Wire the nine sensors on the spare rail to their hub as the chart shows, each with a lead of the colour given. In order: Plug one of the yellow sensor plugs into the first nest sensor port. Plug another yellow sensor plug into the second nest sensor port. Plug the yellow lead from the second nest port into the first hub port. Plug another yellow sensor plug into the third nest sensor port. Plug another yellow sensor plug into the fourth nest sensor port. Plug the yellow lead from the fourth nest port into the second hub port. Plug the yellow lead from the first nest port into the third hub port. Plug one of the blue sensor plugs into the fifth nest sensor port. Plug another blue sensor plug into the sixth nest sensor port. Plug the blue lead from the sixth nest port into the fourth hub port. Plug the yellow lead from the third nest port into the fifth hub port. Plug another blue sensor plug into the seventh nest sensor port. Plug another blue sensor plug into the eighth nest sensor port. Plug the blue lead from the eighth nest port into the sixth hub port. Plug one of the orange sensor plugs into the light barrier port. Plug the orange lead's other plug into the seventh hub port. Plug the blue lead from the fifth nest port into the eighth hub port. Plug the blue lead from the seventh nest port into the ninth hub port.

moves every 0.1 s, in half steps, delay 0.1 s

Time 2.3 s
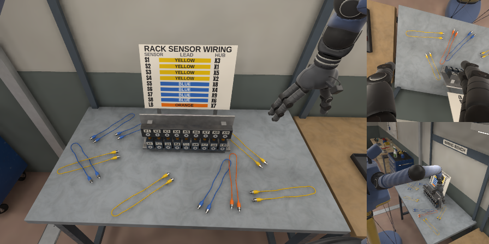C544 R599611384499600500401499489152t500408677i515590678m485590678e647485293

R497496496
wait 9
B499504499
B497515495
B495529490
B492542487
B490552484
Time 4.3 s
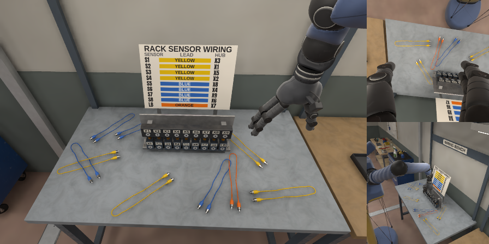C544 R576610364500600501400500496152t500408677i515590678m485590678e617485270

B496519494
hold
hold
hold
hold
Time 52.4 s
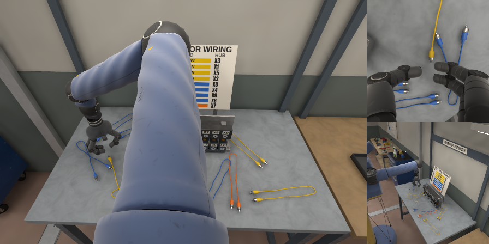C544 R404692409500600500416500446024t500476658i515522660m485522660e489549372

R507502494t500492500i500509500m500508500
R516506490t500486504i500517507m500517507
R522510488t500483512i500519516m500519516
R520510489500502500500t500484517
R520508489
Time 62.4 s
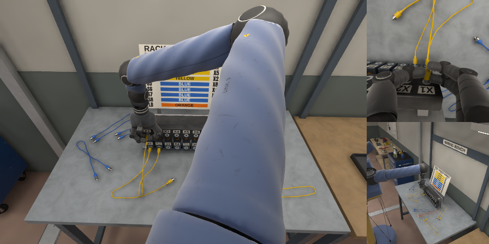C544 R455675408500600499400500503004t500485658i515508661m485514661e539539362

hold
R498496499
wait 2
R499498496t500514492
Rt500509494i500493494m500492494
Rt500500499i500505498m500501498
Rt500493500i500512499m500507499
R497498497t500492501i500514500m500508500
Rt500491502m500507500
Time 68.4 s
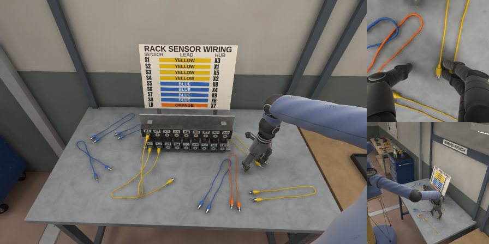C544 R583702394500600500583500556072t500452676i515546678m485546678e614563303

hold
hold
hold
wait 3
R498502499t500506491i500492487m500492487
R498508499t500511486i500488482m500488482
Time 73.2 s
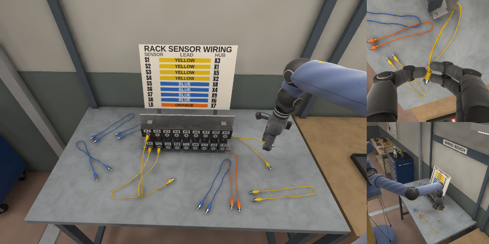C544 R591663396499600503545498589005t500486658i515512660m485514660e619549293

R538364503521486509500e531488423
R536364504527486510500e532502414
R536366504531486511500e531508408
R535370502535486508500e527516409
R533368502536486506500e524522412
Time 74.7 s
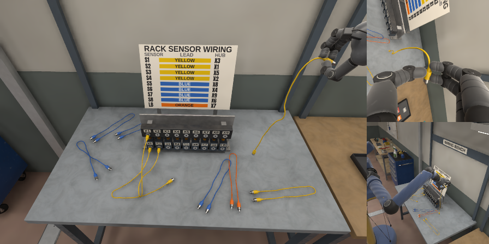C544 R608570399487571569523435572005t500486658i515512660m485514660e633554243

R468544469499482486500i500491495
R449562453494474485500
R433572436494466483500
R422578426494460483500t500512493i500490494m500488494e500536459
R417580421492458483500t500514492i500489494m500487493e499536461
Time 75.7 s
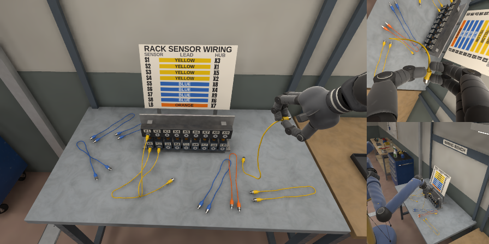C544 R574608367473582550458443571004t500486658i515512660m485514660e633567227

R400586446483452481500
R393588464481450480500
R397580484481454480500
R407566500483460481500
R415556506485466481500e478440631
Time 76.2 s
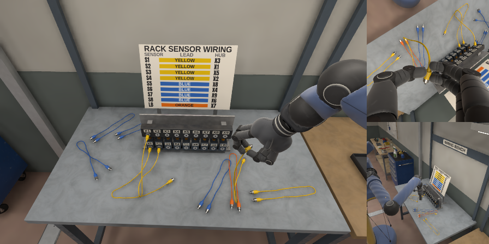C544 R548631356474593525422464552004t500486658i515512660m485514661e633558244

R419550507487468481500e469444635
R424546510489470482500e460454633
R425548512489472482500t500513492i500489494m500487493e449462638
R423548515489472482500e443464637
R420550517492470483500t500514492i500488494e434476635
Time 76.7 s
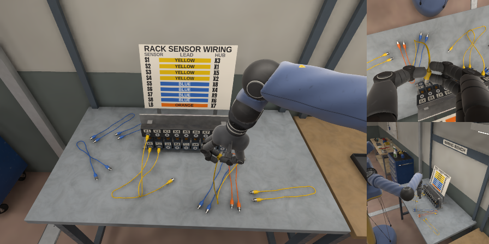C544 R528646359486599508406484530004t500486658i515512660m485514661e623543282

R416552518492468485500e429482631
R409562522494468491500e420498627
R399572533497468495500e413516624
R395580544499472502500e419534608
R398584556499478513500e435550582
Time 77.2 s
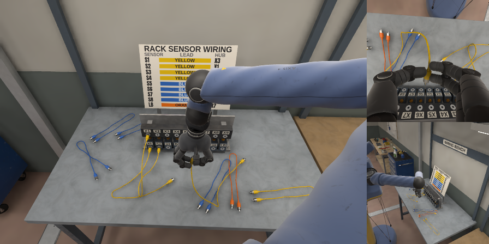C544 R504664367495600499400495502004t500486658i515512660m485514661e601539319

R411584565499488523500e459562551
R419582571501496529500e471574534
R432576576500500527500e476572528
R449572578499500523500
R467558578502500516500
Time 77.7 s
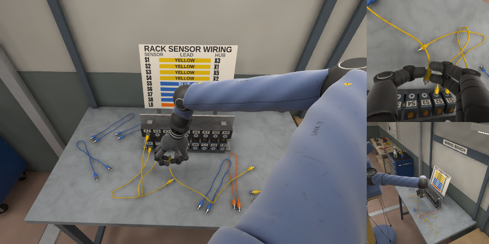C544 R481687385477597495403476494004t500486658i515512660m485514661e585555337

R483546572502502510500e472536521
R494534561503502505500e476524518
R501524547e482520513
R505512528e491512506
R503500512t500513493i500489494
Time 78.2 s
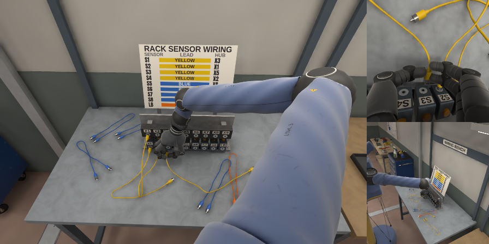C544 R478698402471595495405470494004t500486658i515512660m485514661e577564344

R500496502t500510494i500491495m500490495
hold
hold
hold
hold
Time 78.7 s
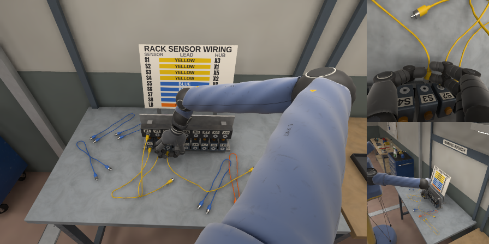C544 R478698403471595496405470494004t500486658i515512660m485514661e577564344

R498498500504500501500
R499500504508498500500
R499502506510496500500
R499500506
R500498508
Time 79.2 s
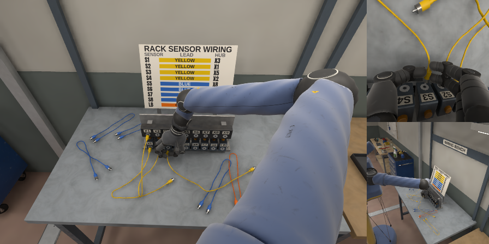C544 R478699404470596500405471491004t500486658i515512660m485514661e578564343

R498496509502500500500
R498498509504500499500
R498496509506502499500
R500494508508502500500
R500494510508502500500t500512494i500490495m500488494
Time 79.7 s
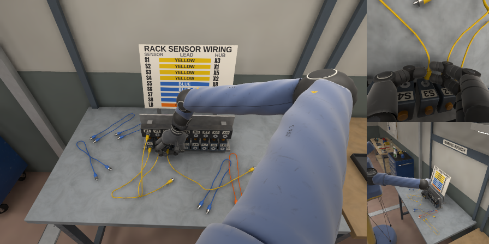C544 R478699407471596503405471491004t500486658i515512660m485514661e577564343

R500494510t500513492i500489494m500487493
R499494513t500515491i500488493m500486492
R497496515
R499494515
R499494513
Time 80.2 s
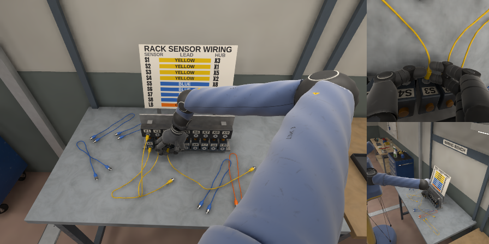C544 R478699408471595506405472490004t500486658i515512660m485514661e578565343

R499494515
R498496499500500500500
hold
hold
hold
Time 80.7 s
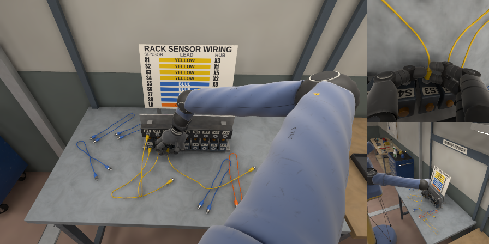C544 R478699408471595507405472490004t500486658i515512660m485514661e578565343

hold
hold
R498494499
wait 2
R498496499t500514491
Rt500509494i500493496m500491494
Rt500498498i500503498m500501497
Rt500491500i500510500m500507499
Rt500490500i500510500m500508499
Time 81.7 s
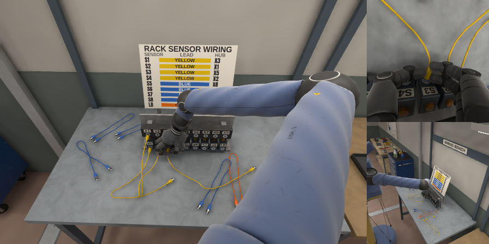C544 R478699408471595507405472490006t500485658i515512660m485514661e579565343

Rt500492501i500508501m500507500
Rt500497500m500503500
R499494496i500501500
R503480487498500499500t500501500
R506462476
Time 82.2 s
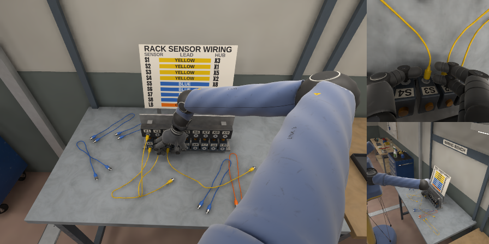C544 R478699408471595507405472490024t500476658i515523660m485522660e579565342

R506450457496500493500
R503444437492500485500e500456502
R509442426489494482500e495448503
R525442424489484480500e496446501
R558450432491470482500
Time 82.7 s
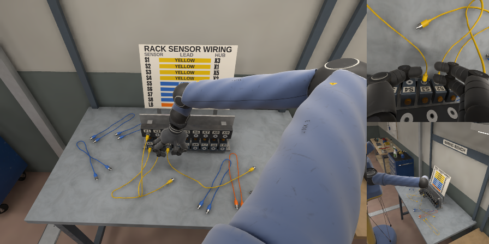C544 R481686396479598503403479490023t500477658i515523660m485522660e581555340

R586452446495456487500
R608466453498448492500
R616466459501444494500e559464438
R618476459501442494500e557468437
R616486459501442494500e556480435
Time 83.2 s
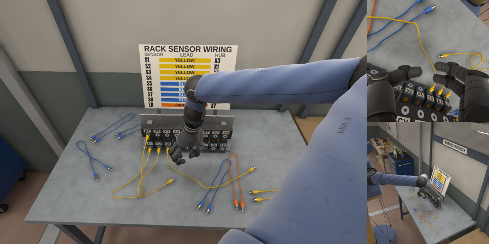C544 R505676382490599496412489454023t500477658i515523660m485522660e593544329

R618500461501442494500e559504430
R618512461503442495500e562528423
R618524459503442495500e563532419
R616530459503444495500e553524423
R613538458503446497500e549522422
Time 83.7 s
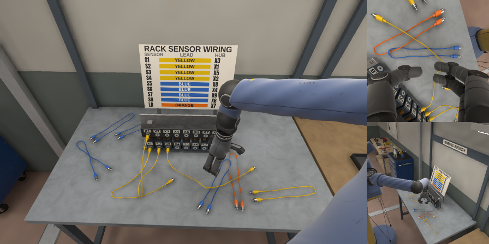C544 R536677372496600495448494415023t500477658i515523660m485522660e610545308

R610542461505446497500e548530418
R600542463505450497500e546544417
R588542466504456499500e542558418
R568532475504468499500e530544435
R547520482503478497500
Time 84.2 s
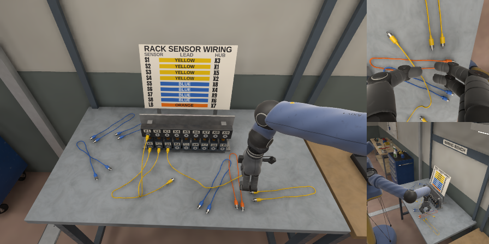C544 R564689363499600498493498400023t500477658i515523660m485522660e622555286

R521508493
hold
R496496499500500500500
hold
hold
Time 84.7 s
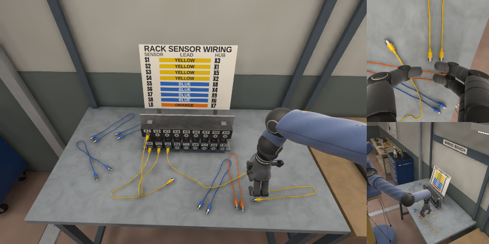C544 R571692361500600499503499400023t500477658i515523660m485522660e624558281

R507504504502498500500t500495500i500504500m500505500
R513510511502494500500t500487501i500513501m500513501
R516512515500494500500t500485508i500520514m500521514
R518512516500494500500t500481518i500515516m500515516
R518512516502494500500t500487515i500507511
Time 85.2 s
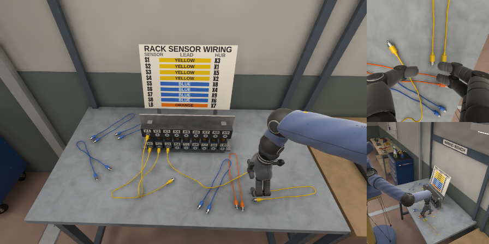C544 R574694363500600499506499400046t500466661i515534664m485534664e624558282

R518514514502494500500t500493509i500505506m500505506
R513516509502496500500i500504503
R510520506502498500500m500503502
R505522503502498500500t500499500
R500520500
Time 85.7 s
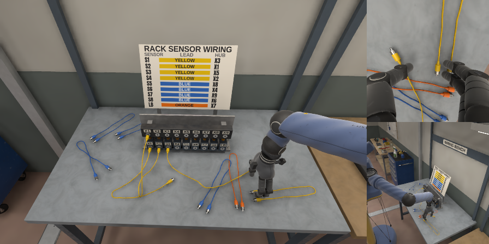C544 R578699367500600500511500401071t500453677i515546678m485547678e623559284

R498512499t500499500
hold
hold
hold
R498502499t500503496i500497496m500497496
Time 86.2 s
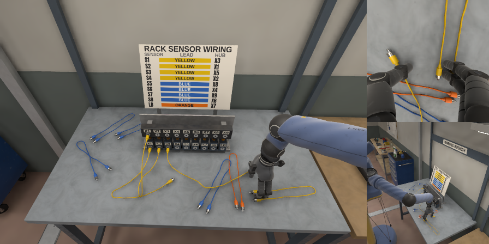C544 R578703367500600500511500401072t500452677i515546678m485547678e623561285

R500508498t500508490i500489484m500489484
R500514498t500511485i500488483m500488483
R500516498t500511486i500490488m500490488
R500512498t500508491i500490495m500490495
R500508498i500490499m500490499
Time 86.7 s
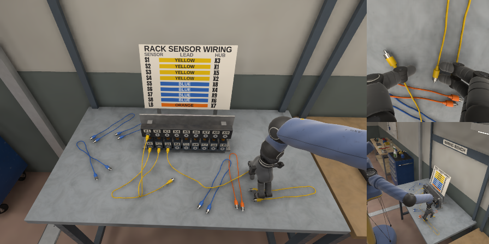C544 R579706367500600500511500401047t500464662i515533661m485534661e622562286

R500504498t500503499i500495500m500494500
R500502498t500504500i500495500m500495500
R498500499t500506501m500496500
R498500499t500502500i500500499m500499500
Rt500506498i500496498m500496498
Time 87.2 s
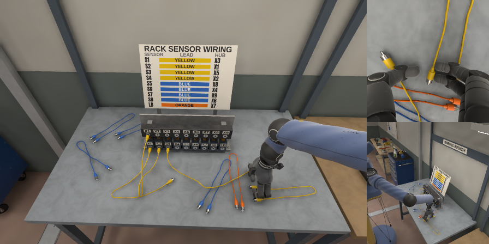C544 R579708367500600500511500401029t500472658i515523660m485524660e622562286

Rt500511495i500492496m500492496
Rt500515493i500488495m500489495
Rt500511496i500491497m500491497
Rt500494505i500506504m500506504
Rt500491506i500510505m500508505
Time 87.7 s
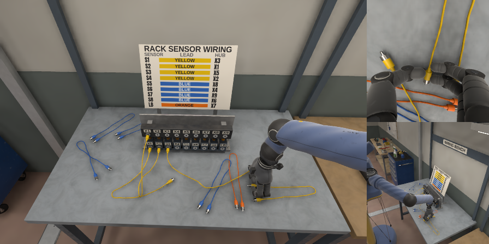C544 R579708367500600500511500401008t500484654i515514656m485515656e622563286

Rt500490505i500510504m500509504
Rt500495502i500504502m500505502
R498502499t500507500i500496500m500496500
hold
R495504497t500506500i500495500
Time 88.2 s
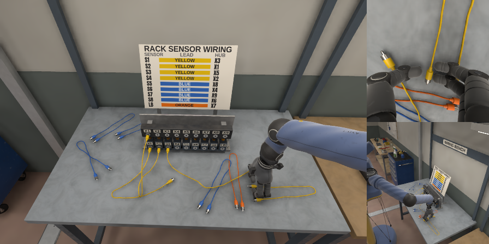C544 R579708367500600501511501401022t500477659i515522660m485522660e622562286

Rt500503500i500495500m500495500
hold
Rt500498501i500496501m500496501
Rt500497501i500496501m500501501
Ri500495500
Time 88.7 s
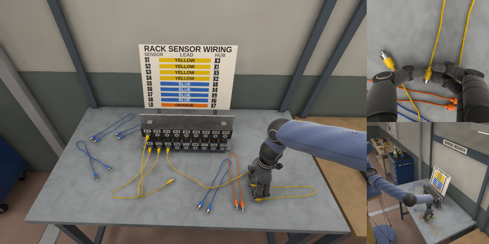C544 R578708367500600500511500401009t500484658i515516660m485515660e622563287

Ri500495500
Rt500502500i500499500m500499500
Rt500507497i500496498m500494498
Rt500513493i500492495m500489495
Rt500514492i500489494m500488494
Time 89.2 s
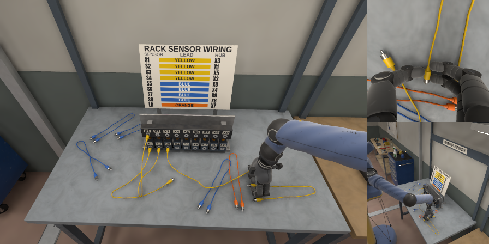C544 R578708367500600500511500401008t500483658i515512660m485515659e622563287

hold
R500492498
R498474499
R498450499t500513493m500488495
R497428497t500510495i500491496m500490496
